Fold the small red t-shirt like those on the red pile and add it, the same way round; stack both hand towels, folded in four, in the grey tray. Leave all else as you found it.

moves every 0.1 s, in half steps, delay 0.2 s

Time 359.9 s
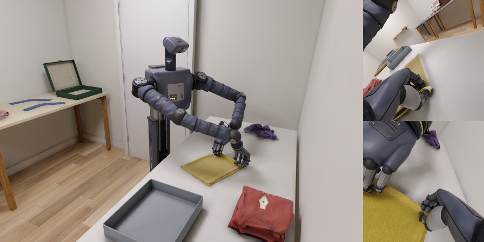C522 R586683544490599491578513561003t517544620i521561624m504562624r488562621l472563610e501614551 L561683577485598488577520561002t516456620i521440624m504439624r487440622l472439609e610618667

R500502500496500506500t502517492i500488496r500497500l500497500 L501504502496500506500t502484493i499514495
R499502498494500507500t502518492i500487496m501492498r500497500l500497500 L500504500496500506500m501507498r500502500l500502500
R499502498494500507500 L499504498496500506500t502483492i500515494m500508497r500502500l500502500
R499502498494500507500t501519491i499486495m500492497 L497504499496500506500r500502500
R499502498495500508500t501520491i499486495m500491497r500498500l501498500 L497504499496500506500t502483492
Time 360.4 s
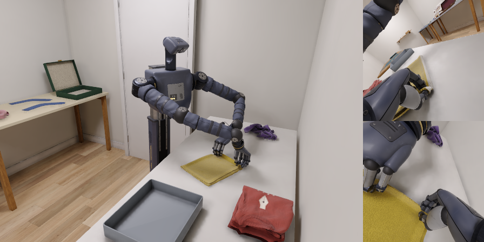C522 R586683544485598488577520561002t517544621i521560625m505561625r488558621l472559610e504612555 L561683577479596484576526560001t516456620i520440625m504440625r487443622l472442609e609619669

R499504498495500508500 L500504500496500506500
Ri499485495
Rt501521489m500491496r500499500 Lt502483492i499516494
Ri499484494m500490496r500499500l500499500 Lr500502500
Lt502482492l500501500
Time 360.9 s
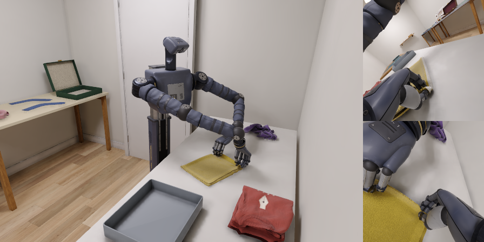C522 R586683544480597484576526560002t517544622i521560625m504560625r488556621l473557610e508610559 L561683577476595481575531559000t516455620i521440625m504440625r487443622l472442609e608621671

Rr500499500 Lm501508497
hold
R497502499 L497502499i500517494m501509497
R497494497l500499500 L497494497501500497500t502482491r501502499
R496486495501500497500 L495484498505500496500l500501500e510480492
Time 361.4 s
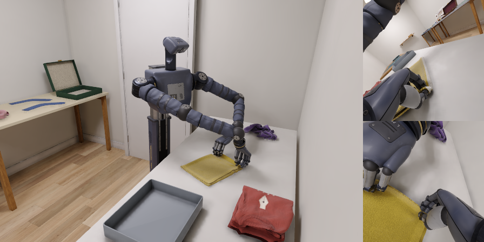C522 R586683544480597484576526560001t517544622i522560625m504560625r488554621l473557610e507610558 L561683576476595481575531559000t516455621i521439625m504440625r487444622l472443609e608621671

R496478495502500495500t501522489 L494478496504500494500t502481491i499518493m500509496r500502499
R494474496504500494500 L494476496504500494500i498518493r500502500
R493474494 L492474497504500494500m500510496r500502500
R493474494503500497500m501490496r500499500 L492474497504500494500t502480490l501501500
R494474496503500497500 L492474495504500494500t502480490
